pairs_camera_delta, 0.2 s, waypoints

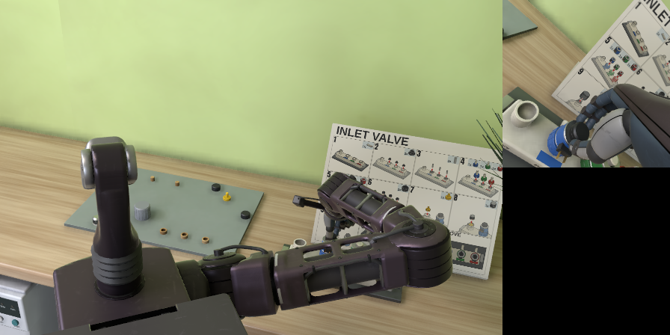R 180 152 1279, -5 86 51, 33 -47 82, 21, tips 13 22 104, 20 55 105, 5 55 105, -8 34 55, -18 33 50. Base. Camera 877, 5 -86 -51

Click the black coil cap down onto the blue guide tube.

position x=+1 y=-1 z=-1 grip=-1 thumb thumb_x=-1 thumb_y=+0 thumb_z=+0 index index_x=+0 index_y=-1 index_z=+0 middle middle_x=+1 middle_y=+0 middle_z=+0 ring ring_x=+0 ring_y=+0 ring_z=-1 little little_x=+0 little_y=+0 little_z=+0
